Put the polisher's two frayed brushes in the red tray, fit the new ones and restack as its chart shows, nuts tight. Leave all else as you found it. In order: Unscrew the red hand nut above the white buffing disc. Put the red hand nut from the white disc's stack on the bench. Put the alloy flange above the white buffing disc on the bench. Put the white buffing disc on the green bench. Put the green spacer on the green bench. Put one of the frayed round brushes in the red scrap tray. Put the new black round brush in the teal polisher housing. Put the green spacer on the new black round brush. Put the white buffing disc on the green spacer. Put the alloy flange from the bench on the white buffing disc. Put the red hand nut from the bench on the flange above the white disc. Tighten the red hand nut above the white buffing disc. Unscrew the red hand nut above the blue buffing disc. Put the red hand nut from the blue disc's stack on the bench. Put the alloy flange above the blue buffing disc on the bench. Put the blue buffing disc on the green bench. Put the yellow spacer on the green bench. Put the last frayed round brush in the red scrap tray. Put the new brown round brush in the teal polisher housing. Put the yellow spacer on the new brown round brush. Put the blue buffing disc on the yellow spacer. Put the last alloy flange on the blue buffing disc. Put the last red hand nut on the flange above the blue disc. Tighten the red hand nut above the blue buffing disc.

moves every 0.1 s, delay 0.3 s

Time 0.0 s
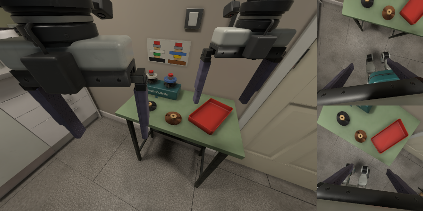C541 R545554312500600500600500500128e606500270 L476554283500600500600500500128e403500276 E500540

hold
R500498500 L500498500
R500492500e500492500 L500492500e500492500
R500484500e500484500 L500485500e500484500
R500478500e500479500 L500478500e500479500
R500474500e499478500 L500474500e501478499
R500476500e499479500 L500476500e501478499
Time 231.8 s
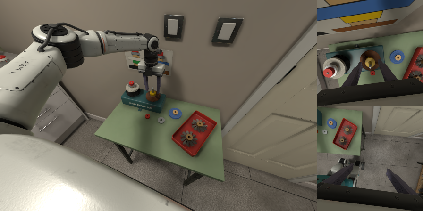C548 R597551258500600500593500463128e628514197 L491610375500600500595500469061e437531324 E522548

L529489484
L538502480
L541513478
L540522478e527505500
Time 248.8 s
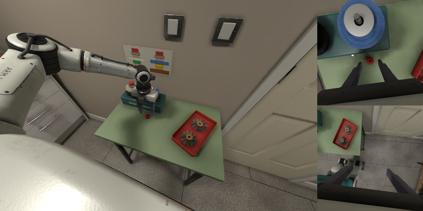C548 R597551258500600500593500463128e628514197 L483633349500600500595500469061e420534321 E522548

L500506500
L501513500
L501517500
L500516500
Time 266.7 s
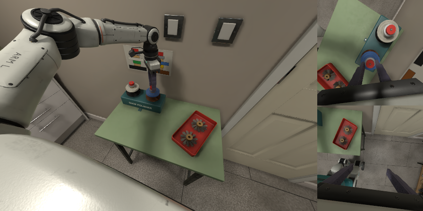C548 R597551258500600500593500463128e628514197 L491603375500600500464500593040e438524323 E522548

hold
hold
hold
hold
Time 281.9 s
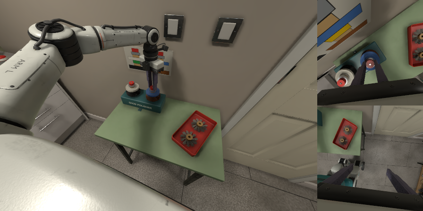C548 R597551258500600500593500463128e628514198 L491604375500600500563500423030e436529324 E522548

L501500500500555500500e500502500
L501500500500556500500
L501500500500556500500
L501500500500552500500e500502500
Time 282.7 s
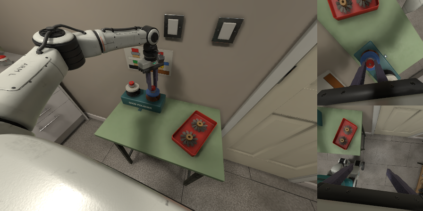C548 R597551258500600500593500463128e628514197 L491604375500600500419500442030e436532324 E522548

L500500500500499500510
L500500500500499500509
hold
hold
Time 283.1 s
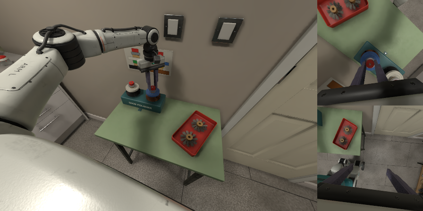C548 R597551258500600500593500463128e628514197 L491604375500600500413500451030e436532324 E522548

L500500500500497500500
L500500500500480500500
L500500500500461500500e501497500
L500500500500452500500
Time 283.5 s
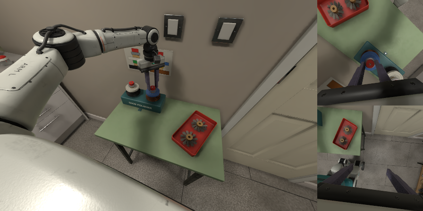C548 R597551258500600500593500463128e628514197 L491604375500600500413500450039e436532324 E522548

L500500500500451500500
L500500500500451500500e501497500
L500500500500451500500
L501499500500451500500
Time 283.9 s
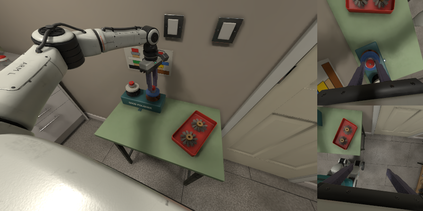C548 R597551258500600500593500463128e628514197 L491604375500600500454500411039e436531324 E522548

L500500500500451500500e502496500
L500501500500451500500
L500500499500451500500
L500500499500451500500
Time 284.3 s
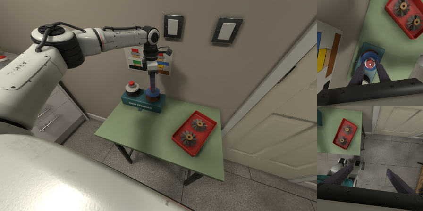C548 R597551259500600500593500463128e628514197 L492604375500600500526500403039e436531324 E522548

L500500500500454500500e501496499
L500500500500471500500
hold
hold
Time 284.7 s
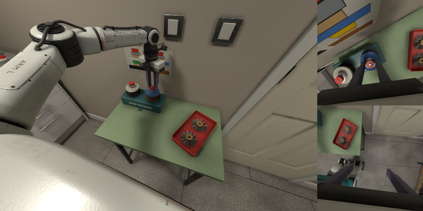C548 R597551258500600500593500463128e628514197 L491604375500600500584500445039e437530324 E522548

L500500500500500500461
hold
hold
hold
L500500500
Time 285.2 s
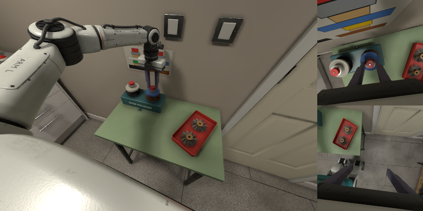C548 R597551258500600500593500463128e628514197 L491604375500600500592501460039e437529323 E522548

hold
L500500500500504499500
L500500500500522499500
L500500500500541500500
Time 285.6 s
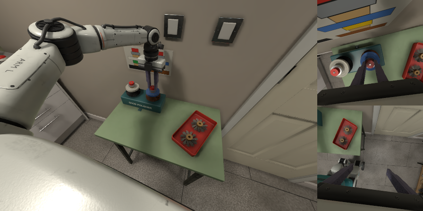C548 R597551258500600500593500463128e628514197 L491604375499600500592501460030e437529323 E522548

L500500500499550500500e500502500
L500500500499552500500
L500500500499553500500
L500500500500553500500e500503501
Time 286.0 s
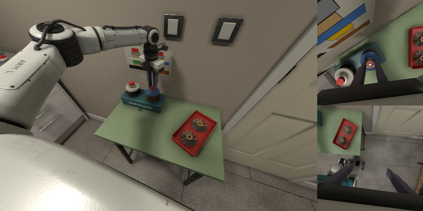C548 R597551258500600500593500463128e628514197 L491604375500600501568501427030e437530324 E522548

L500500500500554500500
L500500500500556500500e500501500
L500501500500556500500
L500501500501551500500
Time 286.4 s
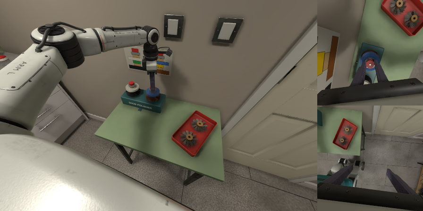C548 R597551258500600500593500463128e628514197 L491604375500600500499500400031e436531324 E522548

L500501500501534500500
L500500500500514500500
hold
hold
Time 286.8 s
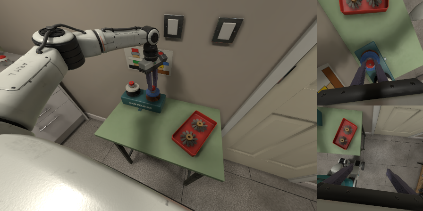C548 R597551258500600500593500463128e628514197 L491604375500600500432500426031e436532324 E522548

L500500500500501500531
hold
hold
hold
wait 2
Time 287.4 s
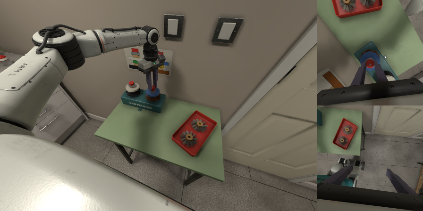C548 R597551258500600500593500463128e628514197 L491604375500600500428500430030e436532324 E522548

L500499500500498500500
L500492500500489500500e502493500
L500482499500477500500e501488499
L498468493500463500500e495482497
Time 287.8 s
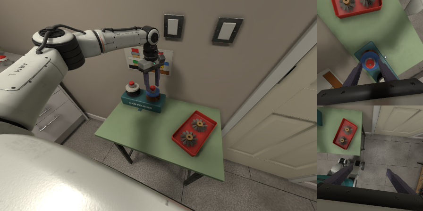C548 R597551258500600500593500463128e628514197 L491604375500600500428500430061e436532324 E522548

L495458485500453500500e487477494
L491460473500448500500e478476492
L488469464500448500500e469480489
L489481468499457500500e475487491
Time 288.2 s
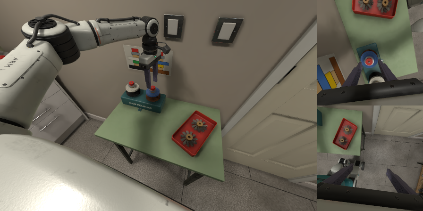C548 R597551258500600500593500463128e628514197 L491594373500600500463500407061e435528323 E522548

L492491478499469500500e484493494
L496497489499484500500e493496497
L499499497499495500500
L500500500
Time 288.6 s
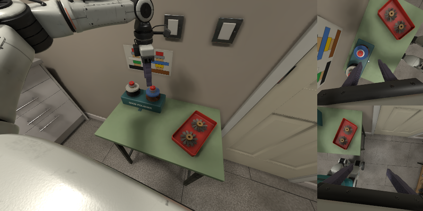C548 R597551259500600500593500463128e628514198 L487582361500600501525501403061e424519319 E522548

hold
hold
hold
hold
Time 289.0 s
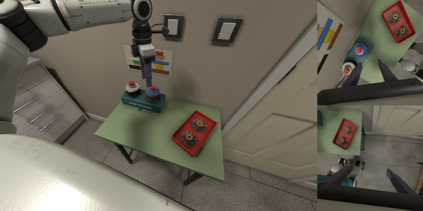C548 R597551258500600500593500463128e628514197 L486582358500600501539501408061e422518318 E522548

hold
hold
hold
hold
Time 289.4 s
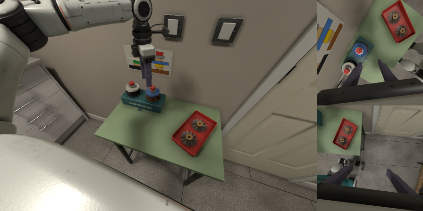C548 R597551258500600500593500463128e628514197 L486582358500600500538500408061e422518318 E522548

hold
hold
hold
hold
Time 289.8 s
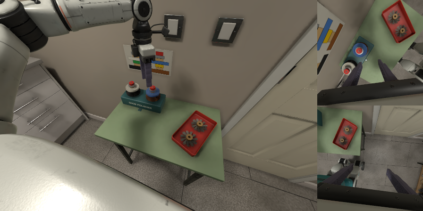C548 R597551258500600500593500463128e628514197 L486582358500600500538500408061e422518318 E522548

done
